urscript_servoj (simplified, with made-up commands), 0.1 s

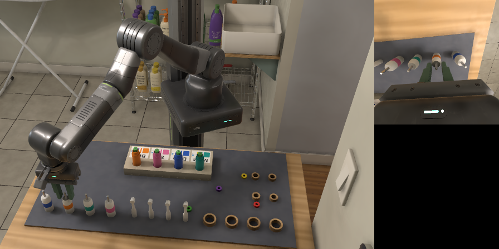R joints 53 61 48 0 72 -28, 417 -581 80, 0 1 -100, -43 -90 -1, 25. Torso joints 504. Base. Camera 1273 -495 1026, -72 25 -65, 33 94 0
servoj([0.9245, 1.0632, 0.8307, 0.0040, 1.2486, -0.4820])
rq_move(198)
set_torso([0.504])
set_base([0.000, 0.000, 0.0000])

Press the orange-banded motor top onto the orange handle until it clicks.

rq_move(254)
set_base([0.000, 0.000, 0.0002])
